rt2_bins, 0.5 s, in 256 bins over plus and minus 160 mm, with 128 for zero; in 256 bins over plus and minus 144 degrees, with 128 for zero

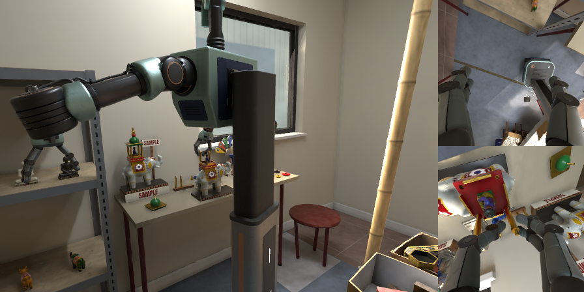R 428 -329 260, 34 7 -94, 50 83 24, 16, tips 0 -17 146, 12 16 147, -12 15 146. L 406 449 339, 1 0 -100, 0 -100 0, 126, tips 0 75 145, 12 -74 147, -12 -74 147. Base. Camera -504 744 550, 59 -79 -17, -81 -59 -2

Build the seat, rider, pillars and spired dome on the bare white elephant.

0 142 127 159 128 129 122 214 128 127 128 128 129 128 128 130 128 128 128 128 128 128 128 0 128 128 128 128 128 128 128 128 128 128 128 128
